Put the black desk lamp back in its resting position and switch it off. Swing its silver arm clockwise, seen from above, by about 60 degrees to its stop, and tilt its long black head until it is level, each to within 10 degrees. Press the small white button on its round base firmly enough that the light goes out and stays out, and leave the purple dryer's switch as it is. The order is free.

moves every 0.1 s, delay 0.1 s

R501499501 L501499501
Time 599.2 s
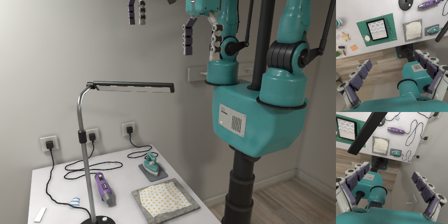C520 R468503513500600500458500591116e570440548 L520523414500600500458500591116e610440469

L501498501
R502500501
R502502500e499503500 Le499503500
R502504500e499506500
R501506500e498509500 Le500509500
R501508501e498510499 L502498500e501511500
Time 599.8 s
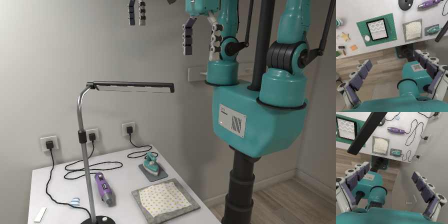C520 R468503513500600500458500591116e570441548 L520523414500600500458500591116e610441469

R501510501e499512500 Le501512501
R501512501e499514500 Le501514501
R502514501e499516500 Le501516501
R502516501e499518500 Le501518501
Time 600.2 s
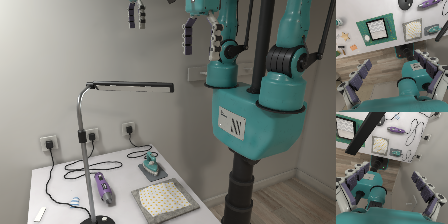C520 R468507513500600500458500591116e570445548 L520522414500600500458500591116e610445470

R502518501e499520500 Le501520500
R501519500e499521500 L501498501e501521500
R501521500e498523499 Le500523500
R501522500e498524499 Le500524500
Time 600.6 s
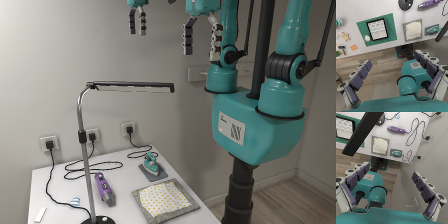C520 R468513513500600500458500591116e570451548 L520522414500600500458500591116e611451470

R501524501e499526500 Le500526500
R501525501e499527500 Le499527499
R502526501e499528500 Le498528499
R502527500e499528500 Le498528499
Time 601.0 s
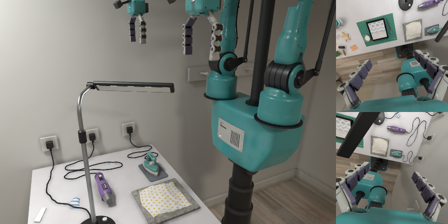C520 R468521513500600500458500591116e570459548 L520522414500600500458500591116e611459470

R502528500e499528500 Le497528498
R501529500e499528500 Le496528498
R501529501e499528500 Le496528497
R501530501e499528500 Le495528497
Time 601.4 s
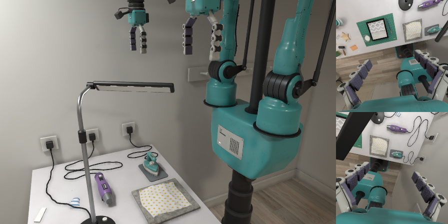C520 R468531513500600500458500591116e570468548 L520522414500600500458500591116e611468470

R501530501e499528500 Le494528497
R501530501e499528500 Le494528496
R501528501e499528500 Le493528496
R501527500e499528500 Le492528495
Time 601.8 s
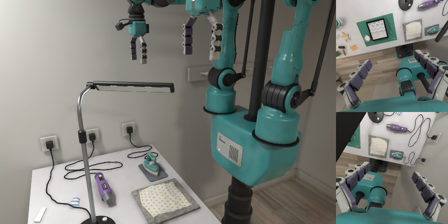C520 R468541513500600500458500591116e570477548 L520522414500600500458500591116e609477469

R501526500e499528500 Le492528495
R502527500e499528500 Le491528495
R502526501e499528500 Le490528494
R502526501e499528500 Le489528494
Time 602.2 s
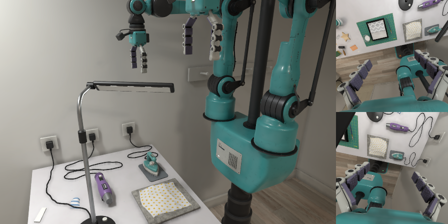C520 R468550513500600500458500591116e569486548 L520522414500600500458500591116e607486468

R501526501e499528500 Le489528493
R501525501e498528500 Le488528493
R501524500e498528500 Le487528492
R501522500e499528500 Le486528492
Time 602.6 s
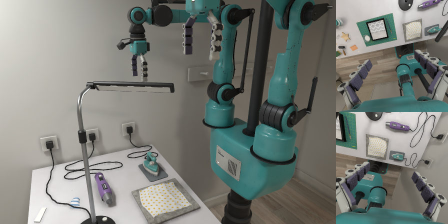C520 R468559513500600500458500591116e570495548 L520522414500600500458500591116e604495465

R501521500e499528500 Le485528491
R501520501e499525500 Le485526491
R501518501e499521500 Le486523492
R501516501e499518500 L502500501e488519493
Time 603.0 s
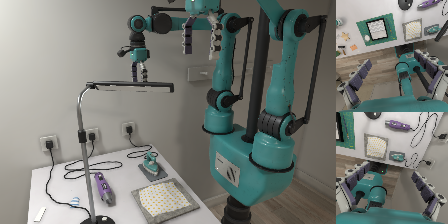C520 R468566513500600500458500591116e570504548 L520522414500600500458500591116e599504463

R501514500e499516500 Le489517493
R501513500e499514500 Le490515494
R501511500e499512500 Le490513494
R501509501e499509500 L501500500
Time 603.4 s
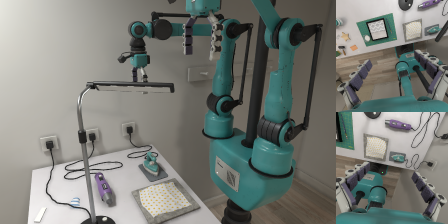C520 R468572513500600500458500591116e569510548 L520522414500600500458500591116e595510460

R502506501e499507500
R502504501e499505500
hold
hold
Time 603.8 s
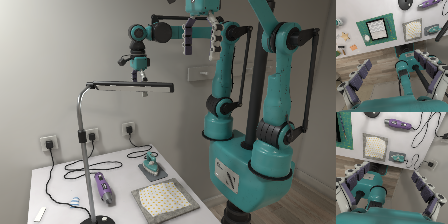C520 R468575513500600500458500591116e570512548 L520523414500600500458500591116e593513459

hold
R498510497499497501460 L495500508498502500500
R494523492497493502460 L489501516495504501500
R489540486496488503460 L480503528491506501500
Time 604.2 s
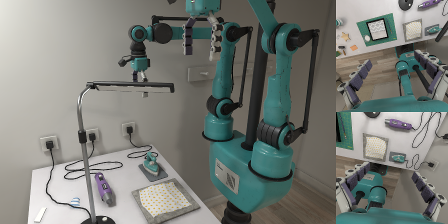C520 R468576513500600500457500591116e570513548 L520523414500600500458500591116e593514459

R486551482494485503500 L474504537489508501500
R484558478493483504460 L471504542487509501500
R483560475493482504460 L470504544487509501500
R483561473493482505460 L470503544487510502500
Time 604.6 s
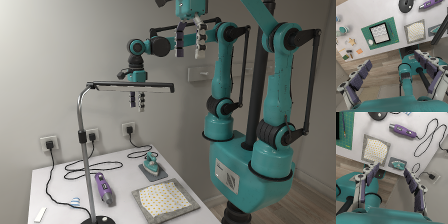C520 R463591508497600494444503583076e565513546 L512524424500599488466511593116e595513462

R483560471493482505460 L470503545487510502500
R483559470493482505460 L470503545487510501500
R483558468493482505471 L470504545487510501500
R482557466493482505500 L469505544487510501500
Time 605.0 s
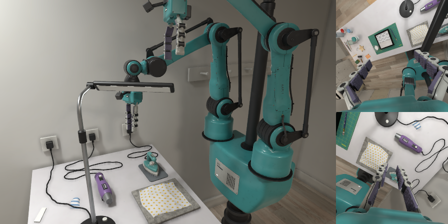C520 R458611498494599486428506570018e555514542 L502526439496596473476525594116e594513465

R482556464493482504500 L469505544488510502500
R482554463493481504500 L469506543488510502500
R482553462493481504500 L468507543487510501500
R482552460493481505500 L468509542487510501500
